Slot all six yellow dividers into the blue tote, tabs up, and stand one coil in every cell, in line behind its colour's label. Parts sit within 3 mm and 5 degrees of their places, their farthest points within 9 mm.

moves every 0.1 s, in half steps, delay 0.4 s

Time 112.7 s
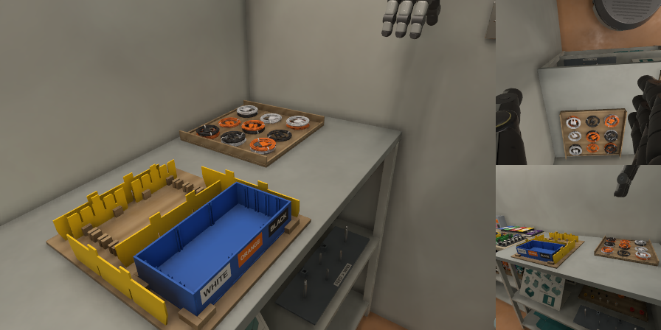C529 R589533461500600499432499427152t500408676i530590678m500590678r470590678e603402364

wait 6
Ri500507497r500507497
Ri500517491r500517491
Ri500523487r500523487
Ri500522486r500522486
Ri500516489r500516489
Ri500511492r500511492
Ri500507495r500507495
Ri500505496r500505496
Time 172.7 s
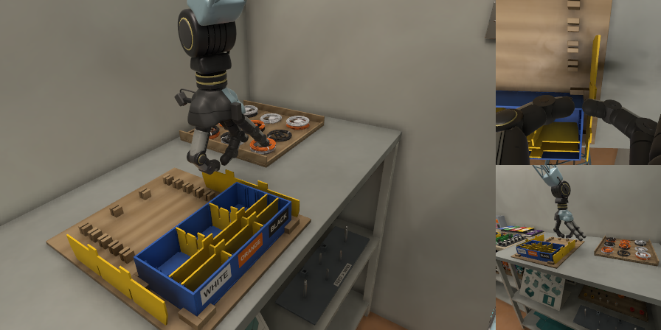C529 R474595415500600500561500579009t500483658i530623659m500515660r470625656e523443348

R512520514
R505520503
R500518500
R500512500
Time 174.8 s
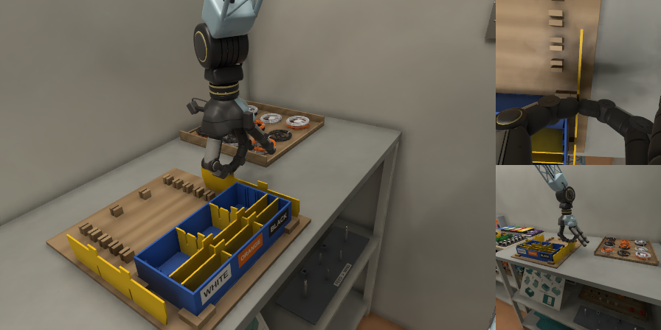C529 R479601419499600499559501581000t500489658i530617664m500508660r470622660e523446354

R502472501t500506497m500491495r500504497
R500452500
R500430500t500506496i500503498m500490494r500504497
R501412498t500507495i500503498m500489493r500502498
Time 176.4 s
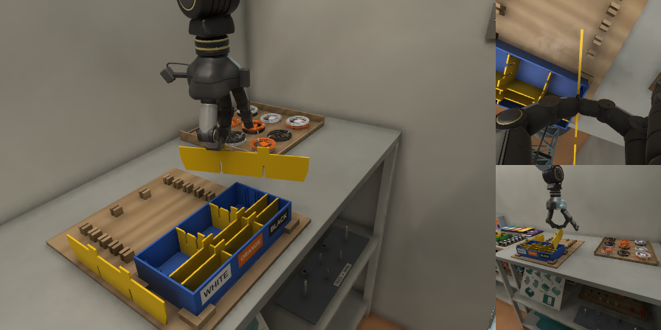C529 R476578404499600500518500598000t500489658i530611668m500508660r470608670e538432342

R489500453499460502500
R489500453499460502500t500514491i500499500m500479485r500499500
R490498454500460500500
R490498454500460500500t500514490i500497502m500478484r500498501
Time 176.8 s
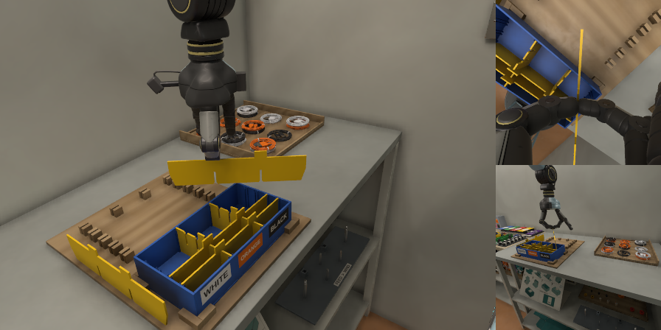C529 R474578395498600499490501599000t500489658i530613667m500508660r470607670e540430340

R489500453499460502500t500515490i500493504m500477484r500495502
R489500453499462502500t500515489i500492505m500476483r500494503
R489500453499462502500
R489500453499460502500t500516488i500495503m500475481r500496502
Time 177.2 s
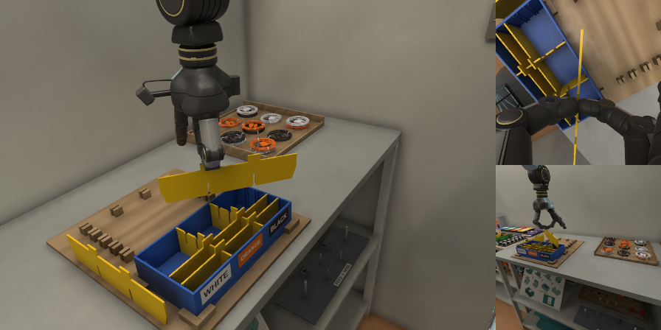C529 R471578385498600498462501592000t500489658i530611668m500508661r470606671e542428339

R490500454499460502500
R489500456499460502500t500517488i500496502m500474480r500497502
R490506462499466502500
R493518471499476502500t500517487i500497501m500473479r500497501
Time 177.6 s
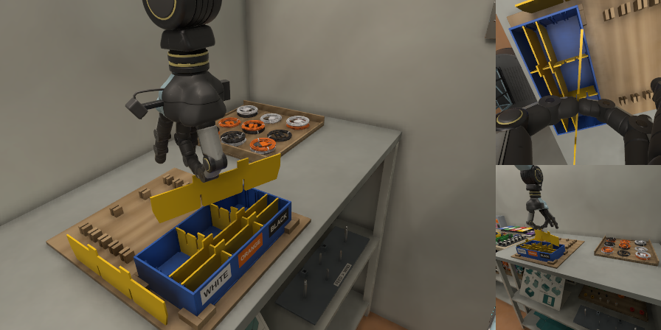C529 R469578376497600497438501578000t500489658i530603672m500508661r470600673e544427338

R497526483500488500500i500497501r500497501
R499526494500496500500i500496501
R498518499
hold
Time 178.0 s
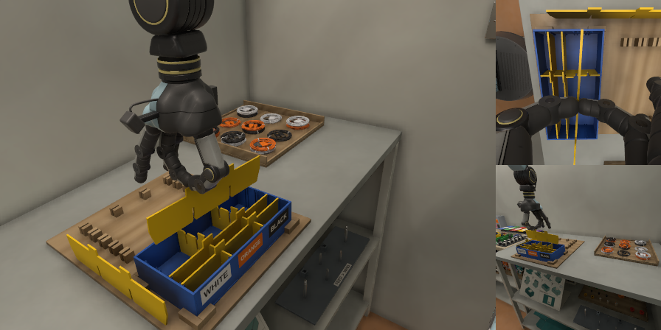C529 R467579368497600496421500561000t500489658i530599674m500508661r470597675e544427337

hold
hold
R502504501497498498500i500499501
R502510501495498497500
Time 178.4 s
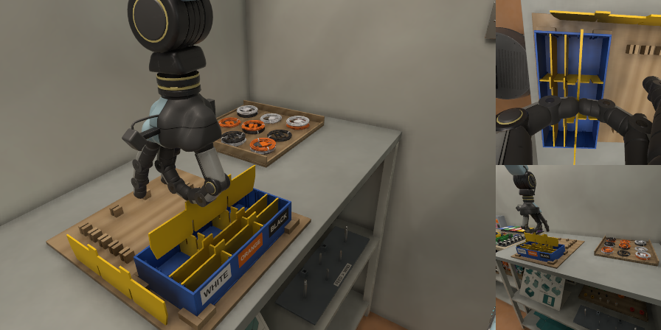C529 R467583367497600496420500560000t500489658i530595675m500508661r470595676e541429338

R499518502
R500520500497500498500
R501522498
R500522500
R500520500
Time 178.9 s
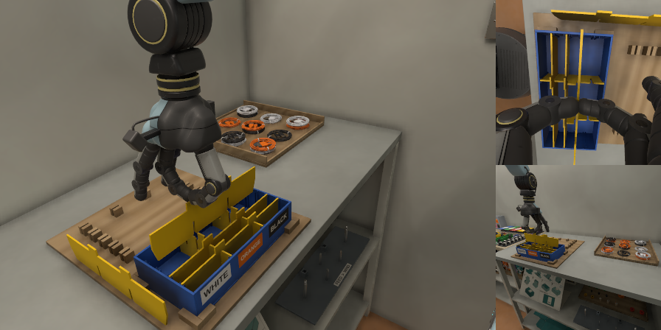C529 R467584367499600494419503559000t500489658i530595676m500508661r470595676e540430340

R500518500502500501500
R500514500
R500510500
hold
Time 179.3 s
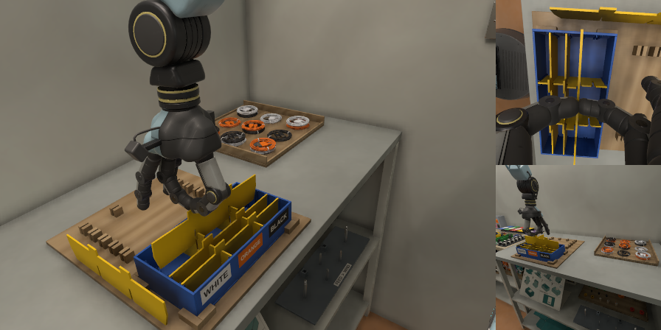C529 R467589367500600493419504559000t500489658i530594676m500508661r470595676e537432342

R501504498
hold
hold
hold
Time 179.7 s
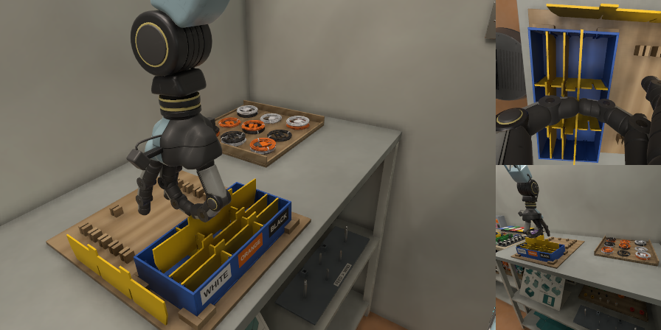C529 R467591367499600494419503559000t500489658i530594676m500508661r470595676e536433342

R500504500501500498500
R500506500503500499500
R500510500504500501500
R500514500507500500500
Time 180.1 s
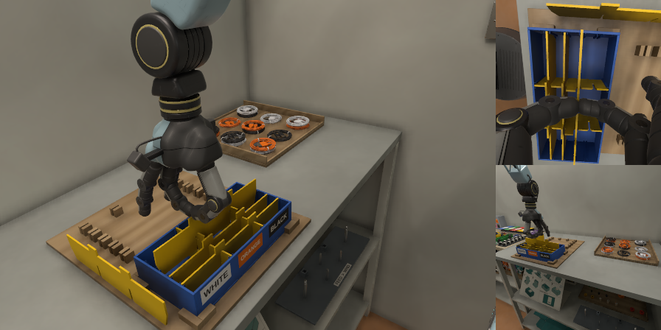C529 R467591367499600494419503559000t500489658i530594676m500508661r470595676e535433342

R500522500
R500528500504500498500
R501524503
R501520503502500501500t500513491m500479485
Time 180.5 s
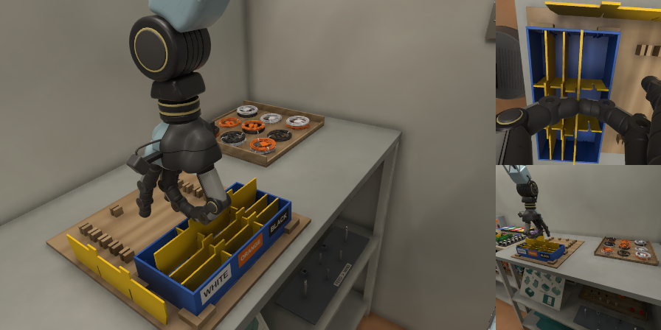C529 R467593367499600496419502559000t500489658i530594676m500508661r470595676e534433340

Rt500505497m500492496
R502506501t500499500m500500501
Rm500501500
Rt500499500
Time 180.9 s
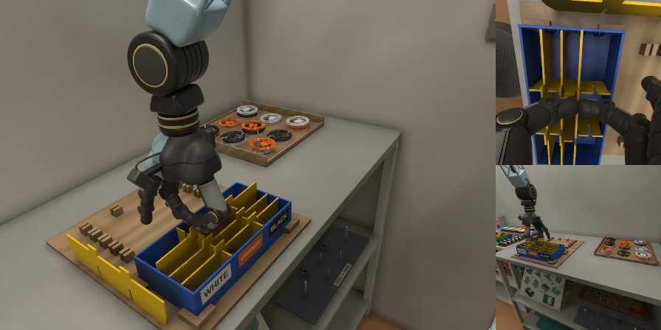C529 R467597367501600498420501559000t500489658i530594676m500508661r470595676e531435340

Rt500498500m500502500
Rt500496500m500504500
Rt500493500i500510495m500507500r500510495
Rt500495500i500517491m500505500r500519489
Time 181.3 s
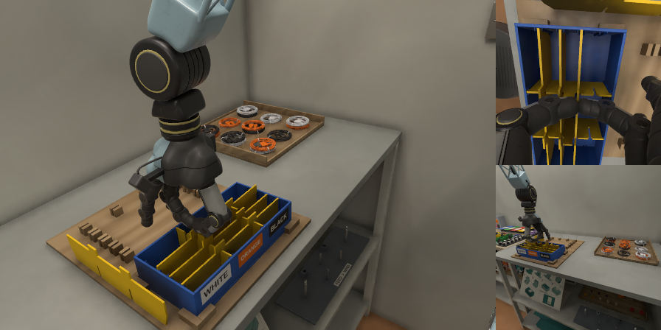C529 R467598367500600499420501559000t500488658i530594676m500509661r470595676e530436340

Rt500497500i500520488r500520488
Ri500516489r500518488
Ri500514489m500500499r500511492
Ri500510492r500508494
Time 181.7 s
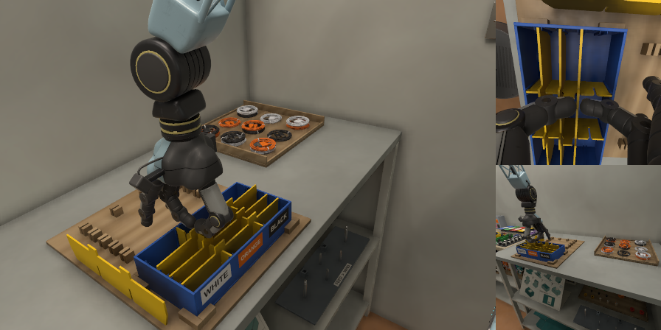C529 R467598367500600499420501559008t500483658i530602673m500514661r470604672e530436340

R502492501r500505496
R502484504i500504497
R505484518503500502500
R509490533505500506500
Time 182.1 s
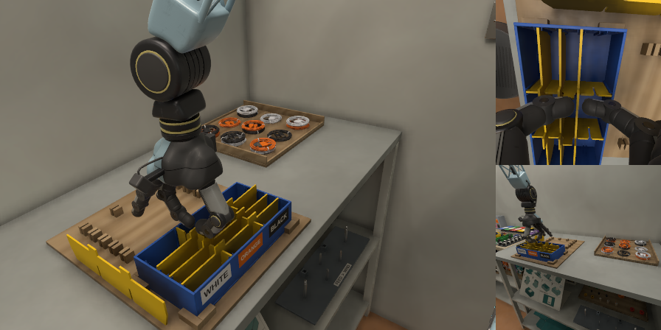C529 R467598367500600499420501559009t500482658i530621660m500515660r470621660e530436340

R512498545509500508500
R515504549510500510500
R510516538507500507500
R506526523504500505500
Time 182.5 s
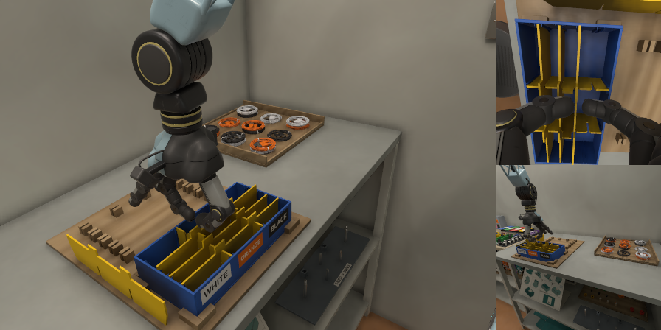C529 R468595370498600501419498559009t500482658i530625657m500515660r470625657e533434340

R502530511
R502526501502500501500
R500522500
R500520500
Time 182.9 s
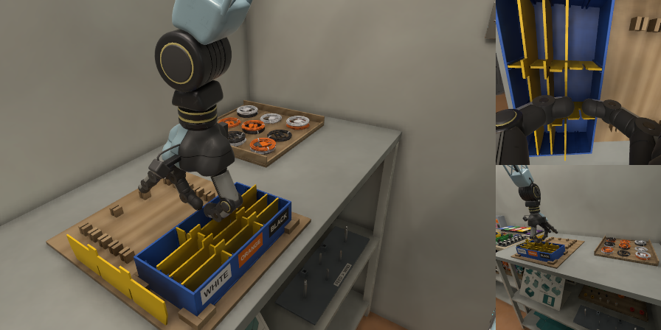C529 R469598378493600505420491559009t500482658i530625657m500515660r470625657e533434343

R500516500
R500510500
R500510500
hold
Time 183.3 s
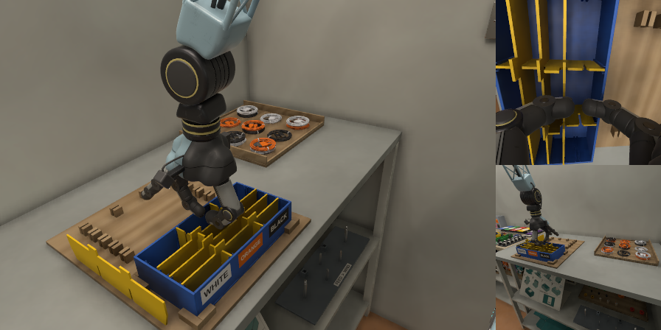C529 R470603379492600506420490559008t500483657i530625657m500515660r470625657e531437344

Rt500498503
hold
Rt500498504
R500504500t500497504
R500496500
R500484500t500497504
R498466499500502500500
R492458497500508500500t500499500
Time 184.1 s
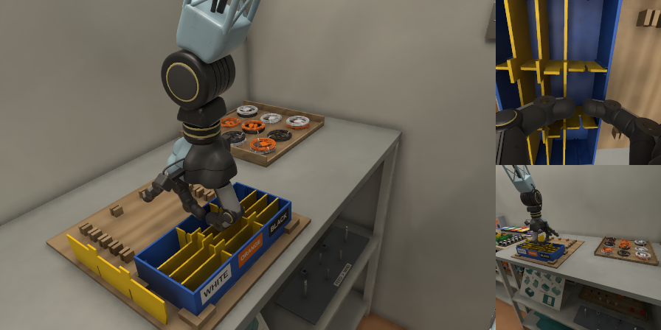C529 R470603379493600506420491559007t500484657i530625657m500515660r470625657e530437344

R485464494498516499500t500501498
R477478491498524499500
R468488490497532501500
R465496488496538499500
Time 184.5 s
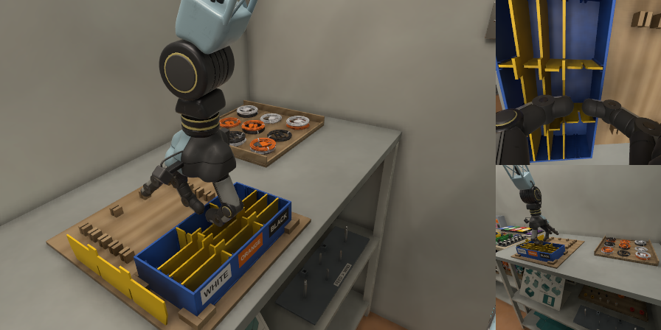C529 R469597379492600506421490561010t500481660i530625657m500515660r470625657e534434342

R462500488496540499500
R460502487498540499500
R460500487498540499500
R463500487497540501500
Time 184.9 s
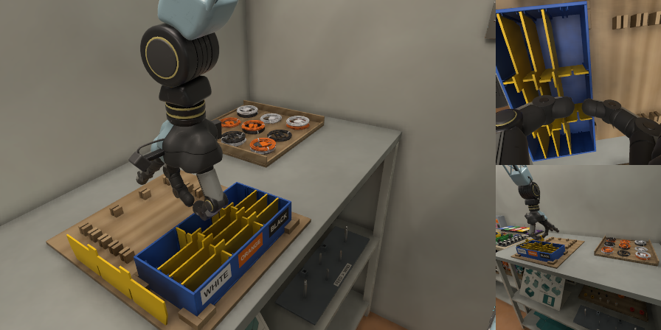C529 R464594377494600505436492576009t500482658i530625657m500515660r470625657e531435338

R462500488497540501500
R464500489497540501500
R460500487497540501500e470520469
R462500488497538501500
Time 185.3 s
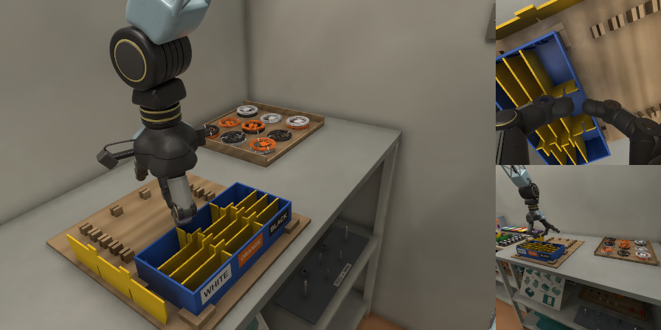C529 R456594374497600505460494591009t500482658i530625657m500515660r470625657e524438333

R462498488497538501500
R462500488497540501500
R462502488497540501500
R462500488498540499500
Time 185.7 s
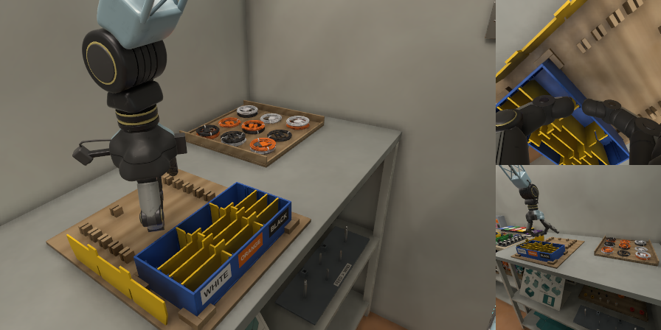C529 R448594371498600504487496599009t500482658i530625657m500515660r470625657e519442327

R463500487498540499500
R462498488497540501500
R462500488497540501500
R464500489497538501500
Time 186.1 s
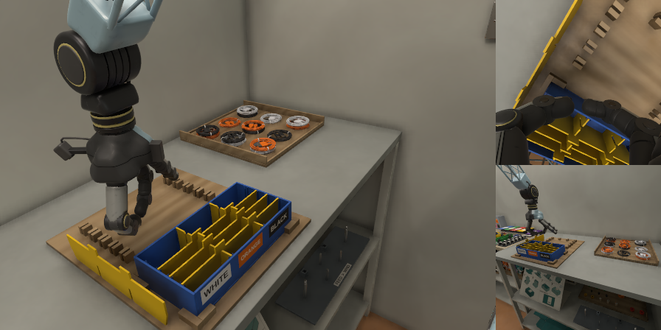C529 R440595369499600502516498599009t500482658i530625657m500515660r470625657e513446323

R464500489497536501500
R470500491497532501500
R480500494499522502500
R489500495500512500500
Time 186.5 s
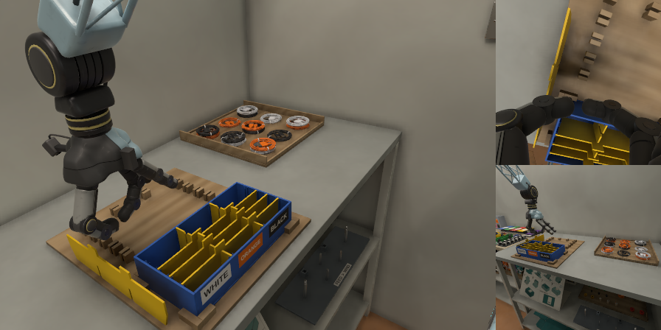C529 R433594366500600501543499590009t500482658i530625657m500515660r470625657e508451319

hold
hold
hold
hold
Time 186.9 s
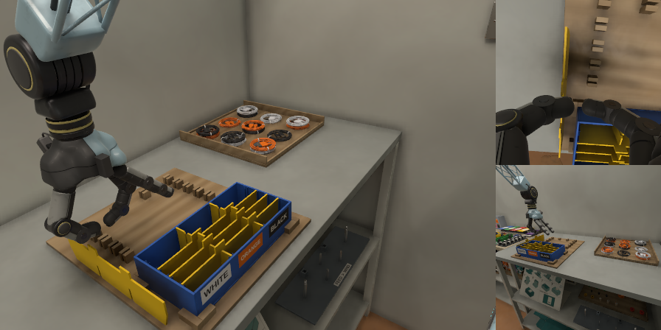C529 R428594365500600500557500582009t500483658i530625657m500515660r470625657e505454316

R495502497
R490506490499502502500
R484514481499504502500
R482518477
R487520481500502500500
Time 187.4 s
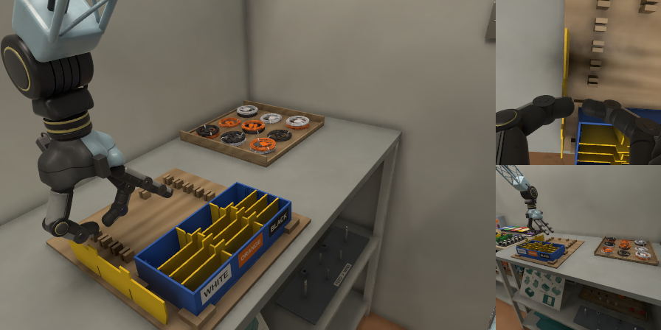C529 R427594365500600500558500582009t500483658i530625657m500515660r470625657e505454316

R494520491
R499518497
R500516500
R500512500
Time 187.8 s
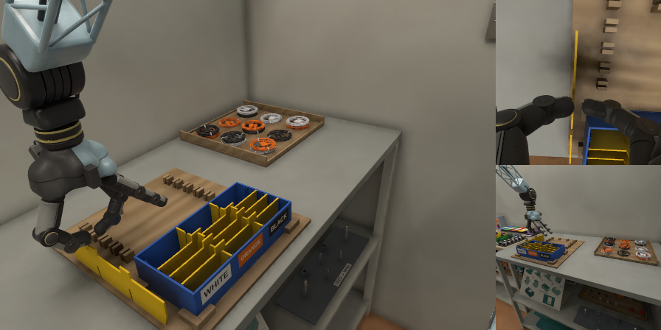C529 R424598361500600500559501581009t500482658i530625657m500515660r470625657e503456315

R500508500
hold
hold
Rt500502500m500499500
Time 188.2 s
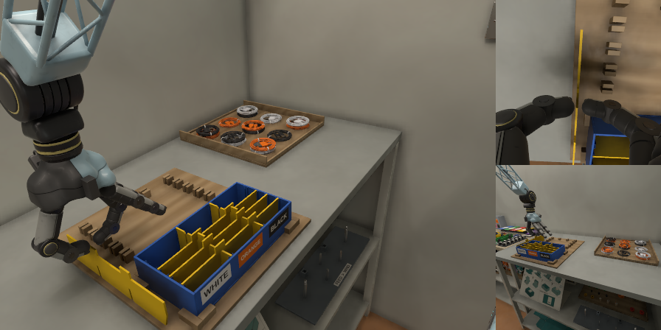C529 R424601361500600499560501580009t500483658i530625657m500515660r470625657e501458315

R502500501t500505500m500495500
hold
Rt500505500m500495500
Rt500504500m500495500
Rt500504500
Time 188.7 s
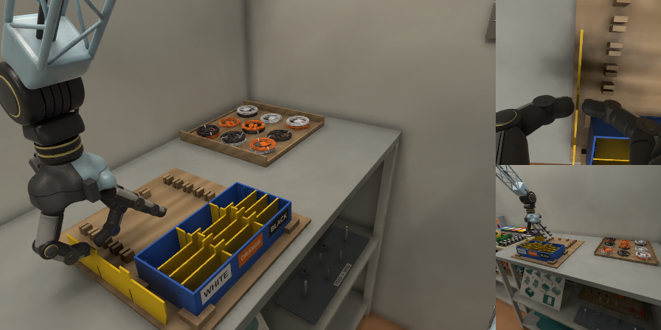C529 R424602361500600499560501580008t500483658i530625657m500514660r470625657e501458315

Rt500501498i500499501m500497498
Rt500502498i500496503m500496497r500498502
Rt500503498i500495505m500494497r500497502
Ri500495504r500497503
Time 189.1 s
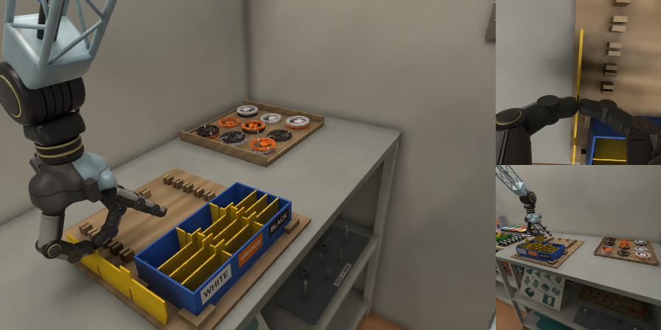C529 R424602361499600499559501580000t500488658i530625657m500509660r470625657e501458315

Rt500504498i500495504r500497502
Rm500494497r500495504
R500496500t500505497i500496503m500493496
R500488500m500492496r500495504
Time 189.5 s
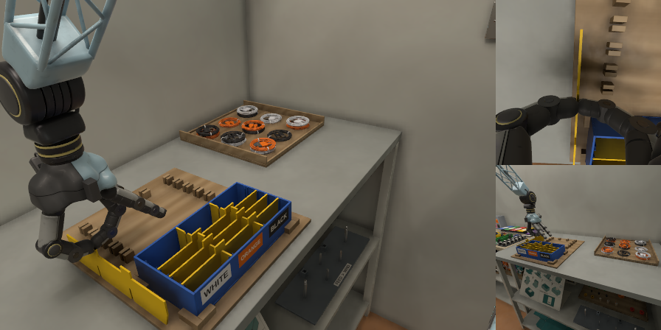C529 R424601361499600499560501580000t500488658i530621660m500508660r470622660e501458315

R501472498t500506497i500496503m500491495r500495503
R501452498503502499500
R501430498501500498500t500507496i500497502m500490494r500497502
R503412499
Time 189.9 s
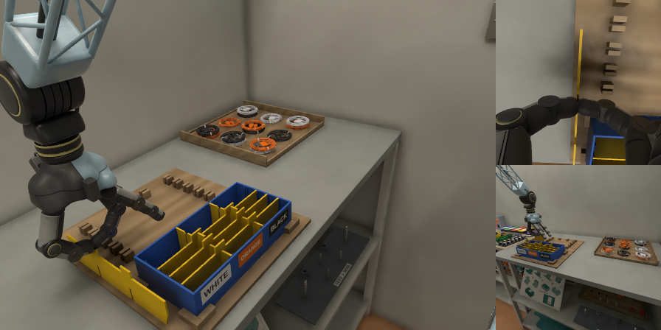C529 R424601361500600499559501580000t500489658i530616664m500508660r470617663e501458315

R508414503500492500500t500508495i500497502m500488493r500498502
R514430505500484500500
R523458506500474500500i500497502m500487492r500497502
R528482509500466500500
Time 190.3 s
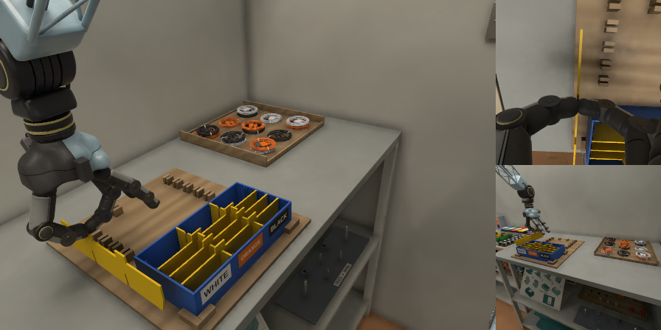C529 R424588360500600500560500580000t500489658i530613666m500508660r470613666e507452313

R534496511500460500500t500509494i500498502m500485491r500497502
R534498511500460500500
R535500510500460500500t500510494i500497501m500484490r500498501
R535498510499460502500t500511493i500499500m500483489r500498501
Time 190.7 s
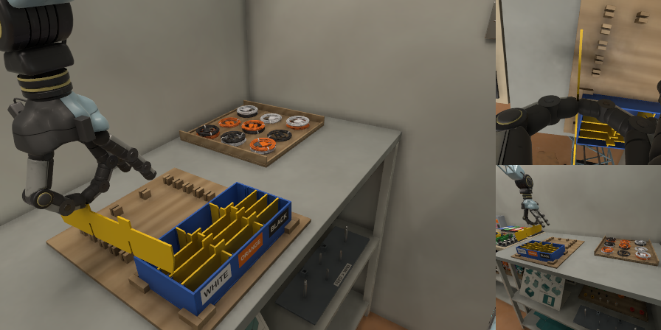C529 R428578361499600500546500589000t500489658i530610668m500508660r470610668e514445314

R535500510499460502500
R534500511500462500500t500512492i500498501m500482488r500498501
R532500510500462500500m500481487r500497501
R535498510500460500500t500513492i500496502m500480487r500497502
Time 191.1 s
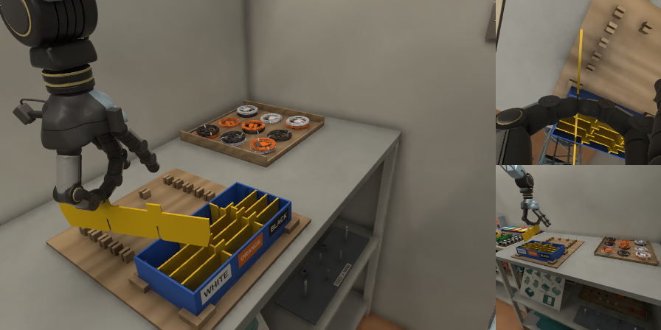C529 R435578363498600500518500598000t500489658i530607670m500508660r470607670e519441319

R535498510499460502500
R535498510499460502500t500514491i500497502m500479486r500498501
R534500511499460502500t500514490m500478484r500497501
R534498511500460500500
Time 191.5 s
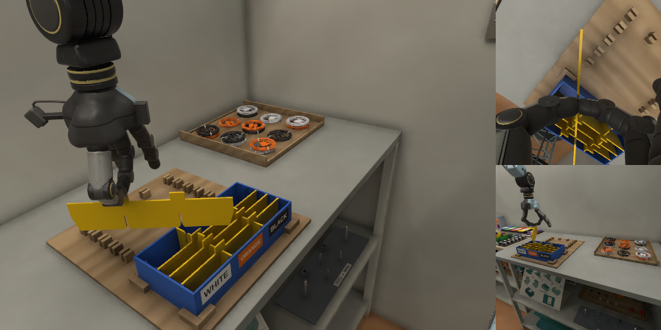C529 R442578365498600499490501600000t500489658i530605671m500508660r470604671e524437323

R534500511500462500500t500515489i500497501m500477483r500498501
R533500508500460500500
R535500510499460502500i500497501m500476482r500498502
R536498511499460502500
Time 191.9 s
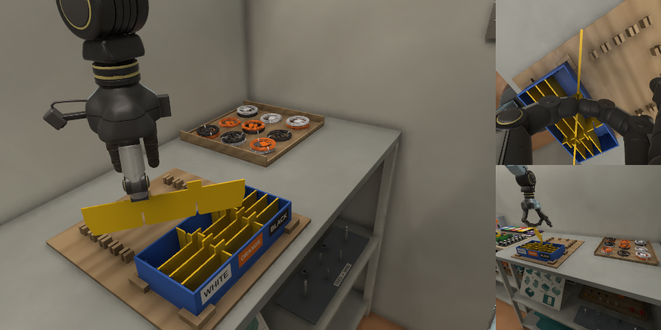C529 R449578368497600498463501593000t500489659i530603672m500508661r470601673e530434328

R534498511500462500500t500516488i500498502m500474481r500497502
R532500510500462500500
R527508507500466500500t500517487i500497502m500473479
R521518508500476500500t500518487i500497501r500498501
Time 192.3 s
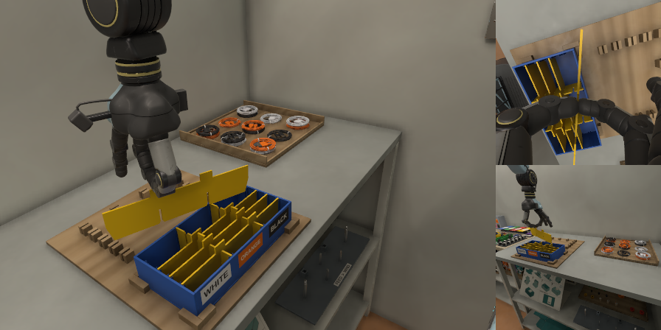C529 R455578369497600497438501578000t500489659i530600673m500508661r470600674e535431332

R512524504500486500500
R506526502
R502520501i500499501r500498501
hold
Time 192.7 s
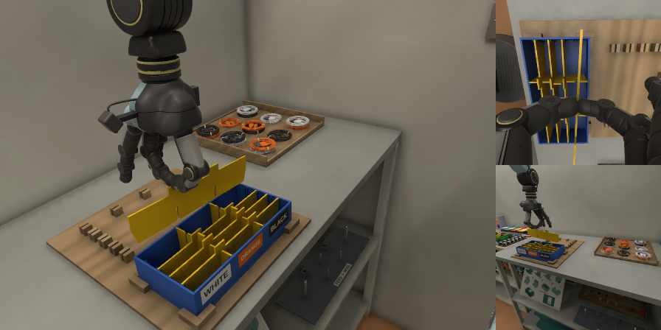C529 R461579371497600496421500562000t500489659i530597676m500508661r470598675e538430335

hold
hold
R500504500498498499500
R500510500497498498500
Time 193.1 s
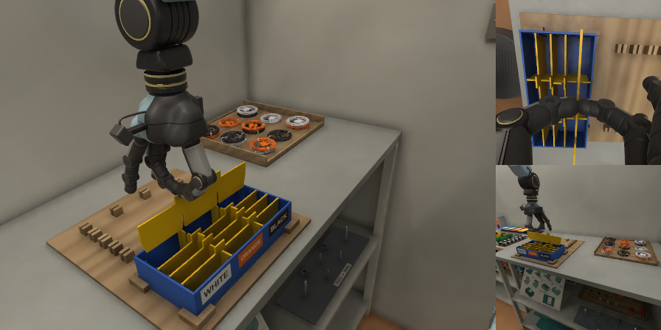C529 R462583371497600496420500560000t500489659i530596676m500508661r470596676e536431337

R500516500
R500520500e484508501
R500522500e484510501
R500522500e486510503
R502520501e489508505
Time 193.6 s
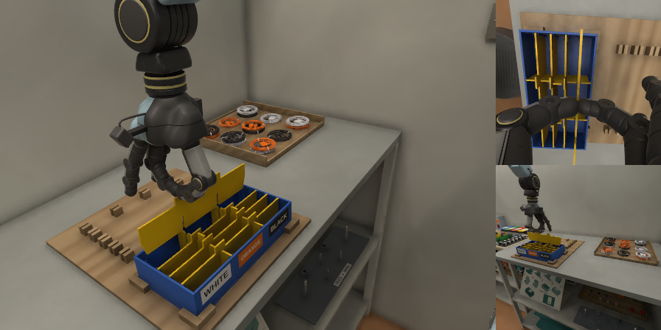C529 R462584371498600495419502559000t500489659i530595677m500508661r470596676e535432338

R502518501e489508505
R500514500
R500510500
hold
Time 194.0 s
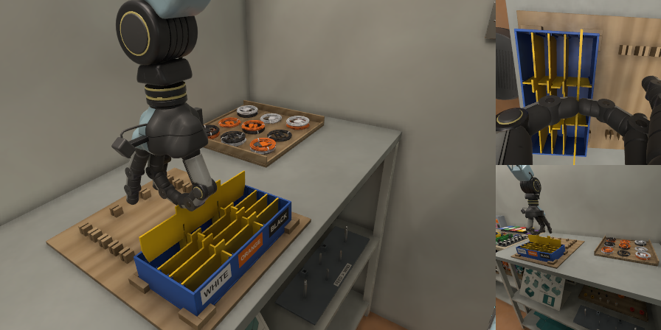C529 R461589371498600494420502559000t500489659i530595677m500508661r470596676e532434339

R501504498
hold
hold
hold
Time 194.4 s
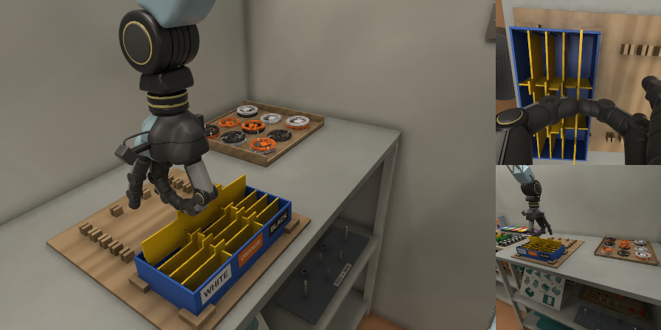C529 R462591371498600495420502559000t500489659i530595677m500508661r470596676e531435339

R498504499
R498508499
R499512497503500499500
R499516497506500499500
R501522498506500499500
R500526500506500499500
R500526500503500499500
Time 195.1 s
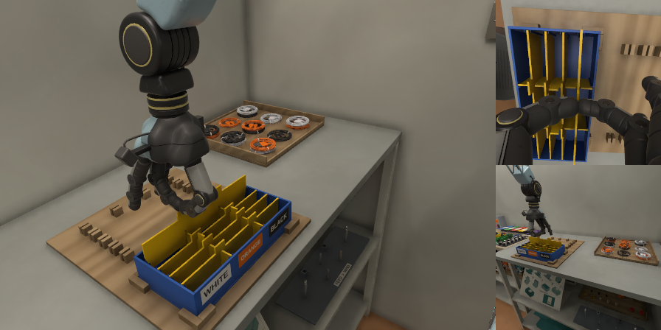C529 R461592371498600495420502559000t500489659i530595677m500508661r470596676e530436339

R500522500t500513491m500478485
Rt500505497m500492495
R502506501t500499500m500500501
Rm500501500
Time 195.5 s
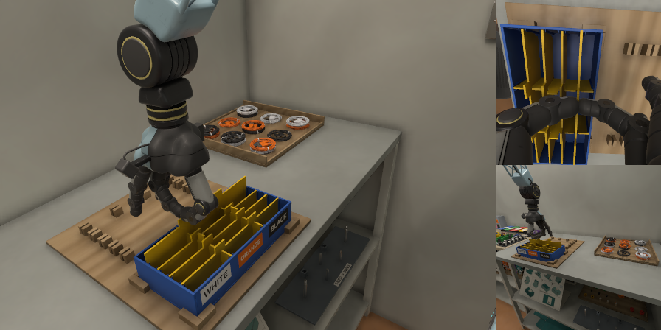C529 R461596371499600499419500559000t500489659i530595677m500508661r470596676e527437337

Rt500499500
Rt500498500m500502500
Rt500496500m500504500
Rt500494500i500510495m500508500r500510495
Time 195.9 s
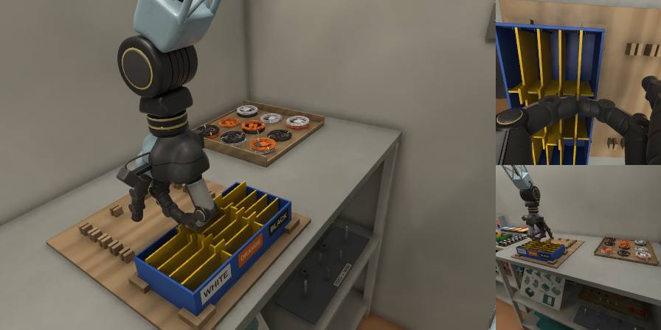C529 R461598371499600499420500559000t500489659i530595677m500508661r470596676e526438338

Ri500517491m500506500r500517490
Ri500517490m500503500r500521487
Rt500499499i500514491r500518487
Ri500509493m500500499r500513490
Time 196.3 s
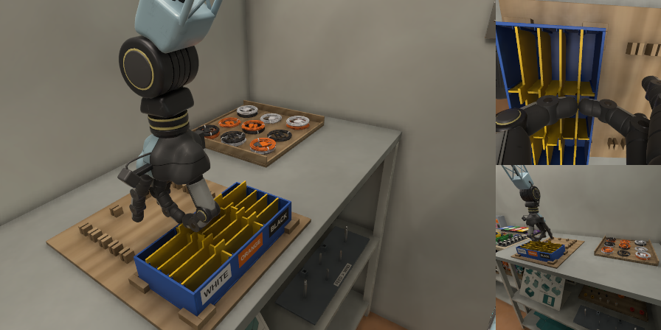C529 R462598371499600499420500559003t500485658i530597676m500512661r470597676e526438338

R500498500i500510492r500508493
R500492500i500509493
R501484503
R505484518503500502500r500502499
